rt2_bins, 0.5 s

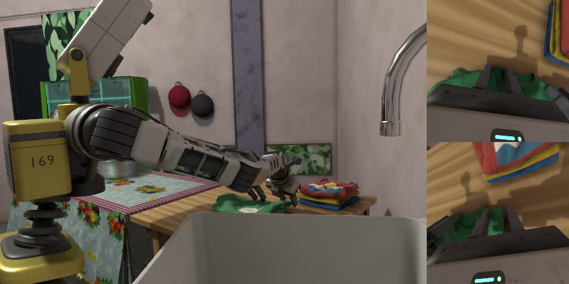R 696 -61 38, 57 24 -78, 17 -97 -17, 37. L 689 85 22, 59 -2 -81, 17 -97 15, 31. Base. Camera -187 -873 400, 57 81 -12, 81 -58 -5

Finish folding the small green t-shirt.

0 128 131 123 128 128 128 224 128 127 127 128 128 128 227 128 128 128
